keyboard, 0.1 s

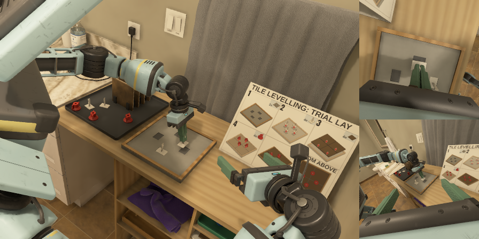R 207 429 460, -27 31 91, 96 4 27, 110. L 101 680 821, 23 96 -14, -55 1 -83, 1. Base. Camera 752, 8 59 81, 99 -13 0

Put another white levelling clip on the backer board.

L> d4 f8 s3 j3 x1
